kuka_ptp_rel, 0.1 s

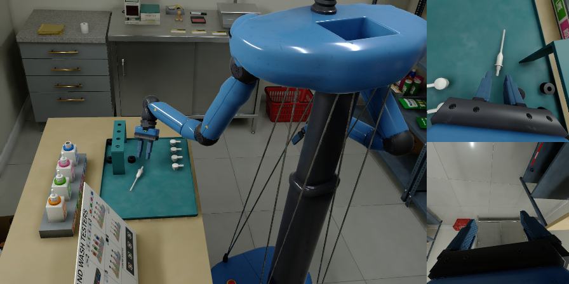R joints -4 -60 143 -3 -52 5, 210 -215 129, 52 0 -85, 0 100 0, 94. L joints 23 17 78 -28 -109 -67, 414 468 71, -41 31 -86, 61 79 0, 28. Torso joints 793. Base. Camera -945 868 1160, 72 -39 -58, -43 -90 7

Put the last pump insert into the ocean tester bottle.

R: PTP_REL {A1 -0.67, A2 -0.08, A3 0.02, A4 -0.44, A5 0.04, A6 0.84}
L: PTP_REL {A1 0.04, A2 -0.04, A3 0.08, A4 0.01, A5 0.00, A6 -0.05}
